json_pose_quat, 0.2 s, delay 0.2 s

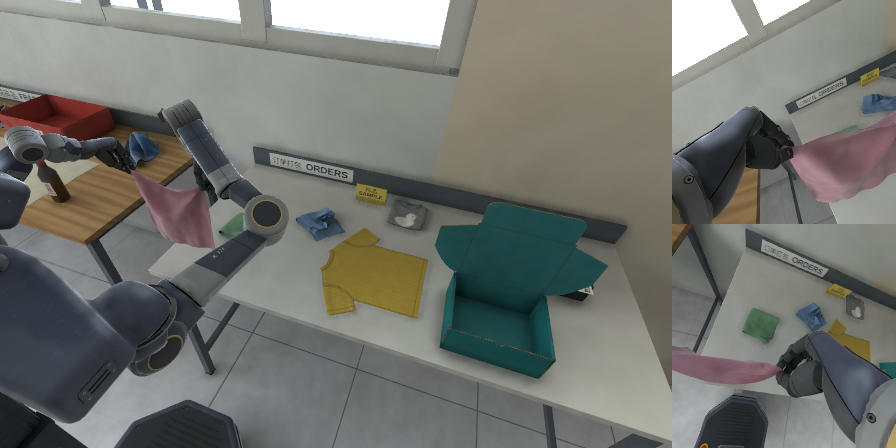R 512 -18 353, -28 25 -93, 91 -24 -34, 0, tips 15 43 122, 21 55 124, 4 54 125, -12 51 122, -27 53 109. L 509 243 352, 32 -26 -91, -94 -1 -33, 0, tips 15 -40 125, 22 -51 126, 4 -49 126, -12 -47 122, -28 -49 109. Base. Camera -116 -610 923, 71 23 -66, 33 -94 4
{"right": {"position": [0.512, -0.018, 0.353], "rotation": [0.189, -0.787, -0.587, 0.039], "gripper": 0.000, "thumb": [0.015, 0.043, 0.122], "index": [0.021, 0.055, 0.124], "middle": [0.004, 0.054, 0.125], "ring": [-0.012, 0.051, 0.122], "little": [-0.027, 0.053, 0.109]}, "left": {"position": [0.509, 0.243, 0.352], "rotation": [0.026, -0.677, 0.704, -0.212], "gripper": 0.000, "thumb": [0.015, -0.040, 0.125], "index": [0.022, -0.051, 0.126], "middle": [0.004, -0.049, 0.126], "ring": [-0.012, -0.047, 0.122], "little": [-0.028, -0.049, 0.109]}, "base": [0.000, 0.000, 0.000]}

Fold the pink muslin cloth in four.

{"right": {"position": [0.508, -0.019, 0.352], "thumb": [0.015, 0.045, 0.122], "index": [0.021, 0.052, 0.123]}, "left": {"position": [0.506, 0.244, 0.352], "thumb": [0.016, -0.052, 0.122], "index": [0.021, -0.043, 0.123], "middle": [0.004, -0.044, 0.124]}}
